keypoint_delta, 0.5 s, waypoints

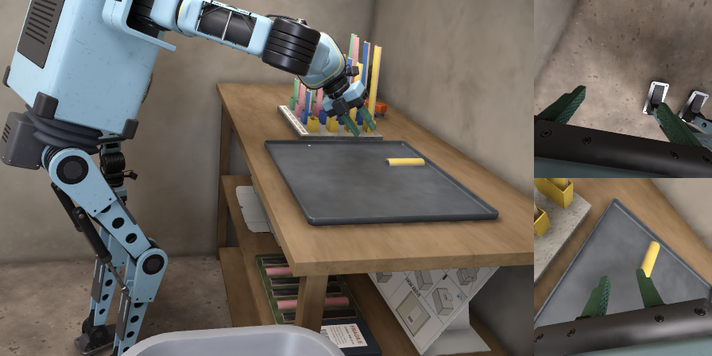R 287 390 1296, 63 78 -1, 66 -55 -51, 41. L -500 908 1693, 1 100 0, 61 0 -80, 110. Base. Camera 1287, 3 39 92, 100 -7 0

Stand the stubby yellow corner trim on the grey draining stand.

R597523439511480555459541499 L500500500 B500500500
